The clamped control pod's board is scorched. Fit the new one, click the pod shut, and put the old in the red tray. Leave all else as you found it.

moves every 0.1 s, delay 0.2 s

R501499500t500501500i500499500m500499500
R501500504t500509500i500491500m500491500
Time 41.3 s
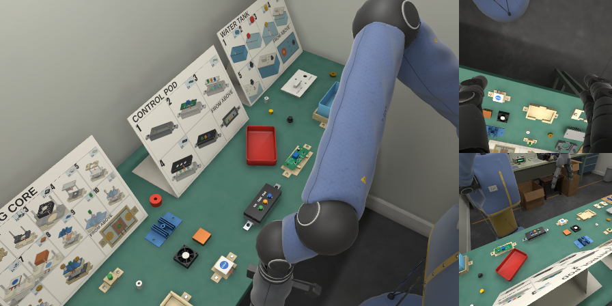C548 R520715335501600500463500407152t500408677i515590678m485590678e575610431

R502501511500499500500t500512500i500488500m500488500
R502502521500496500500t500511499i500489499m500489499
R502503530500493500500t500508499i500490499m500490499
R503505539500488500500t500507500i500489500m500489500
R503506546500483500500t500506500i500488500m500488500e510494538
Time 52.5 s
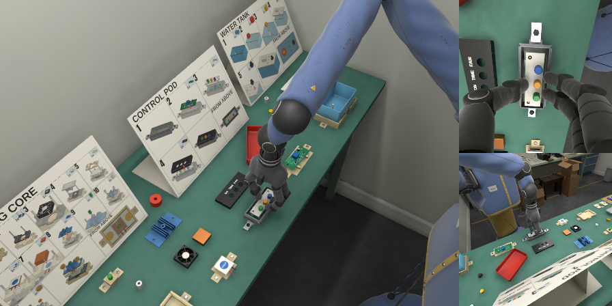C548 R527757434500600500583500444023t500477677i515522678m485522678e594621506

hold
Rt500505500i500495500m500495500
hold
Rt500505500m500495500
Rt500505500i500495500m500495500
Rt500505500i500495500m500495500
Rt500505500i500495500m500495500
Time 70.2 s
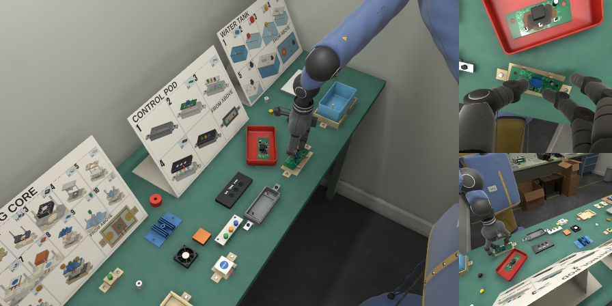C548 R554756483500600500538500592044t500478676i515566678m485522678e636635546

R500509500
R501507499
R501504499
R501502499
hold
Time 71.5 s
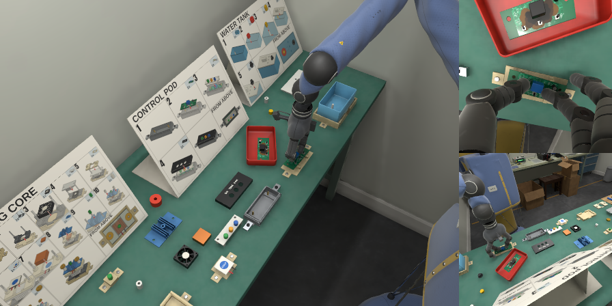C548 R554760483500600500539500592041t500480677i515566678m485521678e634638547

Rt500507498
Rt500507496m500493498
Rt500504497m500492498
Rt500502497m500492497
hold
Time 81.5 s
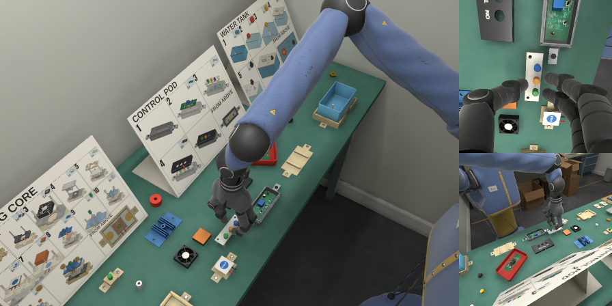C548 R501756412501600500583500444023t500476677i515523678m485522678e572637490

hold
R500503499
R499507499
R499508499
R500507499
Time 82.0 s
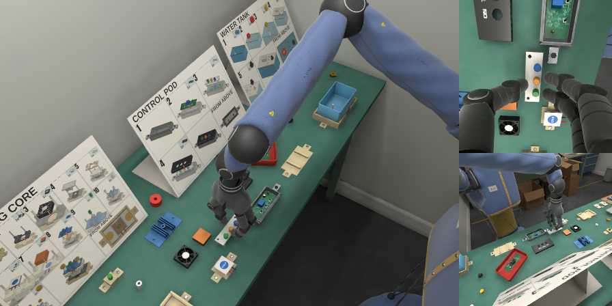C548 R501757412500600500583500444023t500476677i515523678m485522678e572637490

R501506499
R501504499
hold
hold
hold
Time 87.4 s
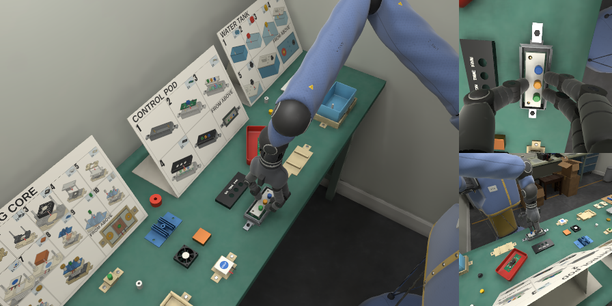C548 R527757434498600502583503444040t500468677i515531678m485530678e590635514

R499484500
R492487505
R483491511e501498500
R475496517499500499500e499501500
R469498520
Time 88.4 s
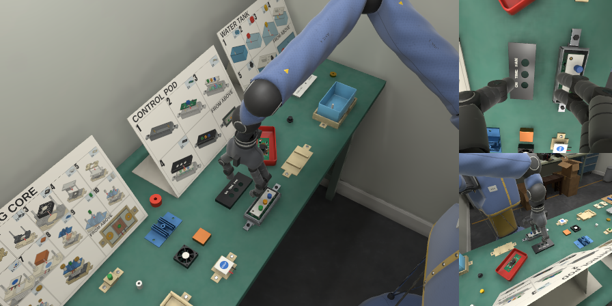C548 R509751446500600500583500444068t500454677i515544678m485544678e590635514

R498514501500500501500e496509502
R501508499
hold
hold
hold
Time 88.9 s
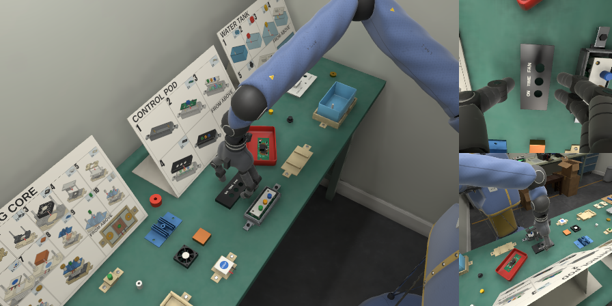C548 R504760449500600500583500444068t500454677i515544678m485544678e587640514

R500503499
R500507499
R501508499
R501507499
R501505499
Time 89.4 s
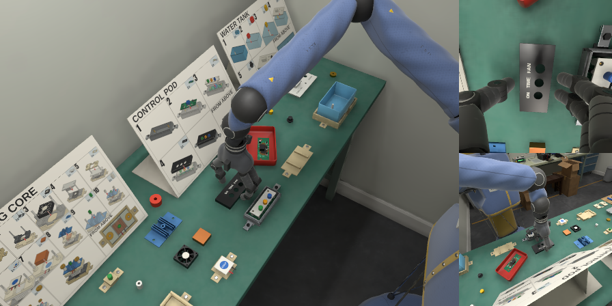C548 R504762449500600500583500444068t500454677i515544678m485544678e586642514

R500504499
hold
hold
Rt500504500i500496500m500496500
Rt500505500i500495500m500495500
Rt500505500
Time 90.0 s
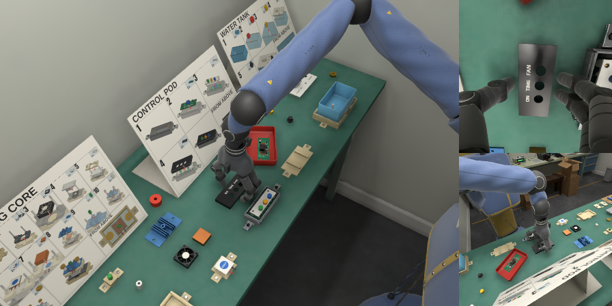C548 R504764449500600500583500444067t500455677i515544678m485544678e585643515

Rt500505500i500495500m500495500
Rt500505500i500495500m500495500
Rt500505500i500495500m500495500
Rt500506500i500495500m500495500
Rt500501500i500500501m500499500
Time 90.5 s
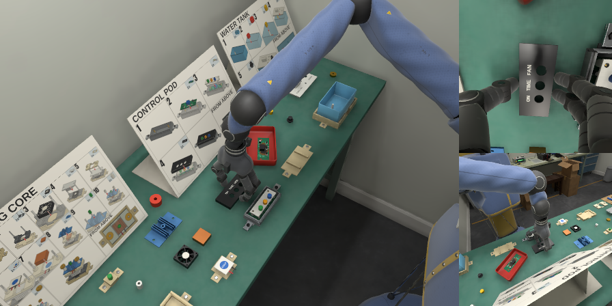C548 R504764449500600500583500444054t500462677i515539678m485539678e585643515

R501500499t500505499i500497500m500497500
Rt500509498i500494499m500493499
R501500499t500513496i500491498m500490498
R501497499
R501493499t500513497i500489498m500489498
R501488499t500512497
R501484499
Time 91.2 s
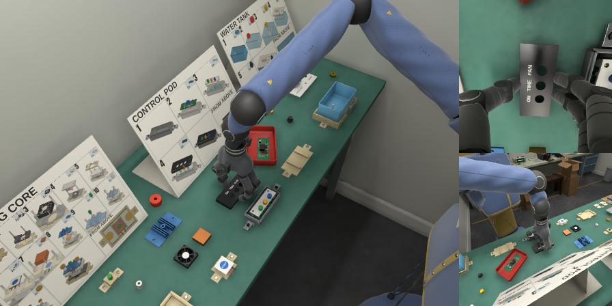C548 R504764449500600500583500444051t500464676i515538678m485538678e586642515

R500480499
R501478498e505488497
R508478493
R517481487
R527487480
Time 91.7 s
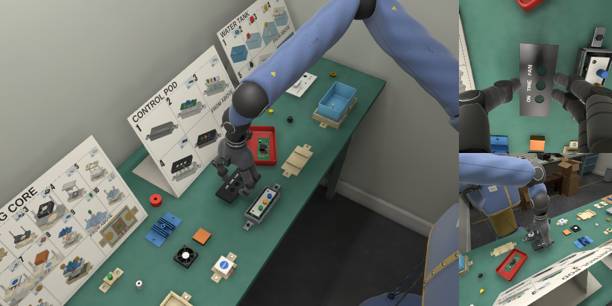C548 R505755449500600500583500444051t500464676i515538678m485538678e589637514

R536495475
R537500474e505498504
R532501477e503498502
R523505483e500502502
R514508489
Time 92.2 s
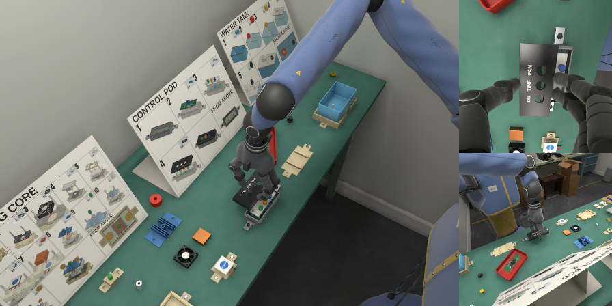C548 R521751438499600500583501444051t500464676i515538678m485538678e592633515

R507506494
hold
hold
hold
R499501499500499500500
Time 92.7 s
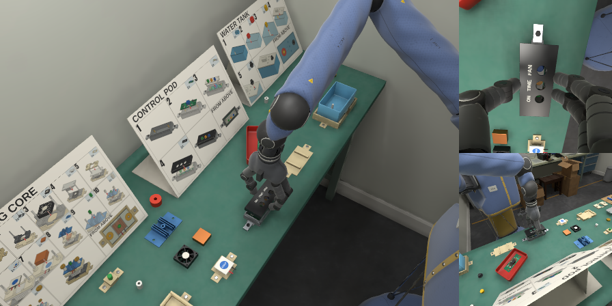C548 R526754434500600500583500444051t500464676i515538678m485538678e592635515

R498504499
R499506499
R500507499
R501506499
R501504499
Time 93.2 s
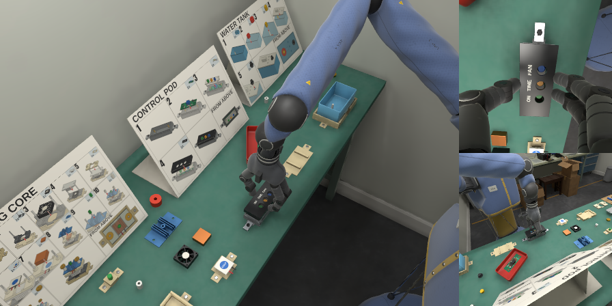C548 R525756434500600500583500445051t500464676i515538678m485538678e591636515

R501503499
R500503499
R500504499
R500504499
R501502499
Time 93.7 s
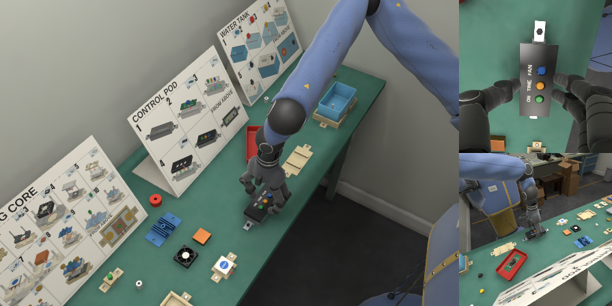C548 R525759434500600500583500445051t500464676i515538678m485538678e590638516

R501501499
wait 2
R501502499t500515496i500487497m500487497
R501503499t500525492i500480495m500479495
R501505499t500532489i500475493m500474493
R501507499i500475493
R501508499
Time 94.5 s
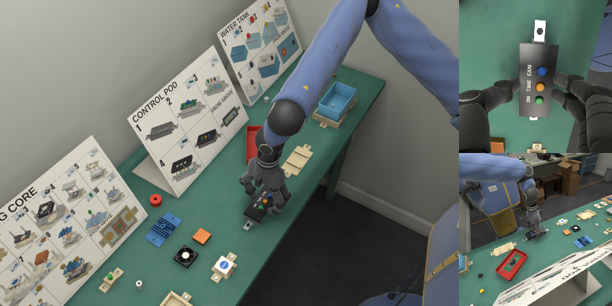C548 R526760434500600500583500445050t500465676i515537677m485537677e589639516

R500510499
Rt500533488i500476494
R500508499
R501504499
R501500499
R501500499
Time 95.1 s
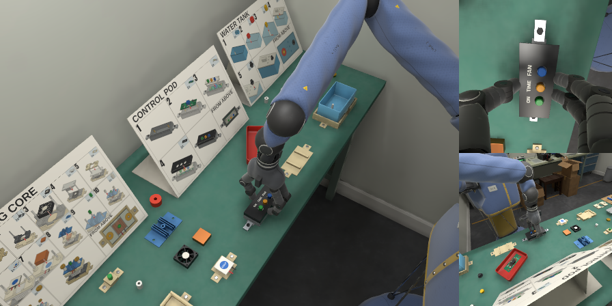C548 R526760434500600500583500445049t500465676i515537677m485537677e589639516

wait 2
R501500499t500527491i500479495m500479495
R501499499t500521494i500484497m500483497
R500498499t500515496i500488498m500488498
R500497499t500511498i500492499m500492499
R501495499t500508499i500493499m500493499e501497499
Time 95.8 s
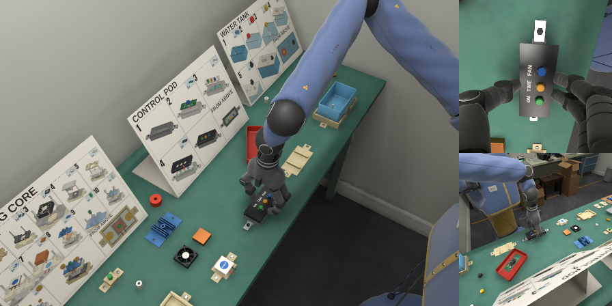C548 R525760434500600500583500445050t500465676i515538678m485538678e589639516

R501495499t500507499i500494499m500494499e502496499
Rt500506499i500495499m500495499
R500496499i500496499m500496499
Rt500505499
Ri500496500
Rt500503500i500497500m500497500
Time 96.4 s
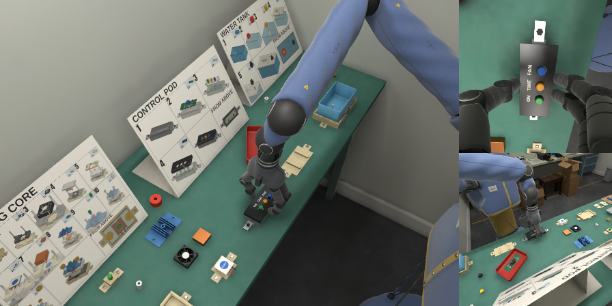C548 R526759434500600500583500445052t500464677i515538678m485538678e590638516

Rt500501500i500499500m500499500
Rt500499500i500501500m500501500
R501494499t500498500i500502500m500502500
R501490499t500496500i500503500m500503500
R501483499t500492500i500506500m500506500
R500476499t500485500i500514500m500513500
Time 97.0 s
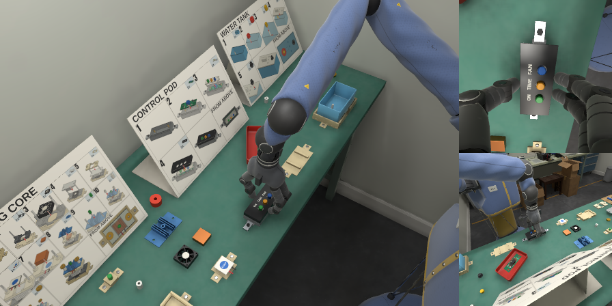C548 R526758434500600500583500445055t500463677i515540678m485540678e590637516

R500467498t500484500i500515500m500514500e511478495
R501462498t500488499i500510499e517464487
R501461498e518466488
R501464499i500501500e514478493
R500471499e509487497
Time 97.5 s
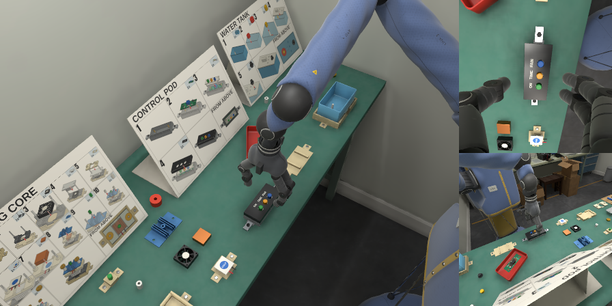C548 R526742434500600500583500445088t500444677i515555678m485555678e598623512

R500479499e506491497
R500488499
R501495498
hold
hold
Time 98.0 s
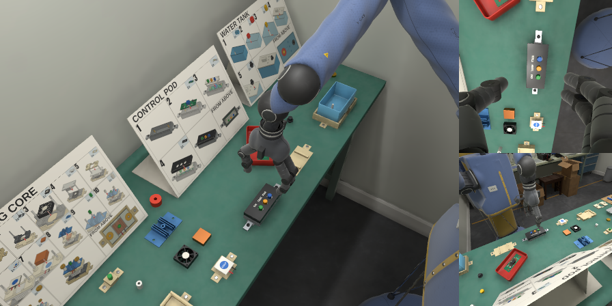C548 R525731434500600500583500445090t500443676i515556678m485556678e601618510

hold
hold
hold
hold
hold
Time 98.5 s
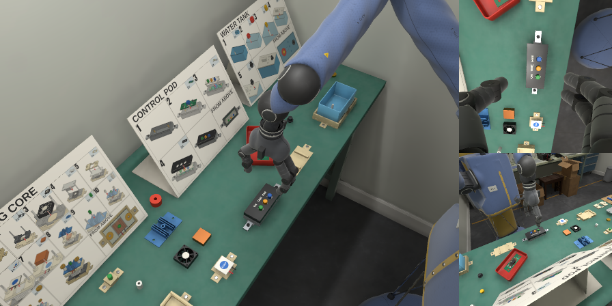C548 R526731434500600500583500445090t500443676i515556678m485556678e601618510

hold
hold
hold
hold
hold
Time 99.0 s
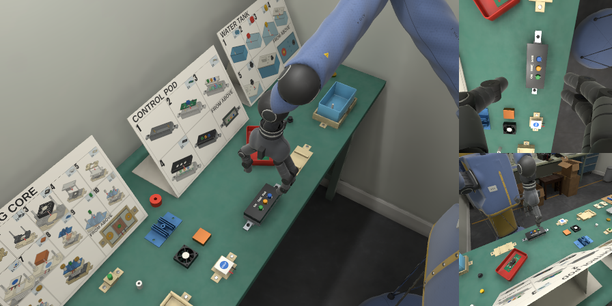C548 R526731434500600500583500445090t500443676i515556678m485556678e601618510

done
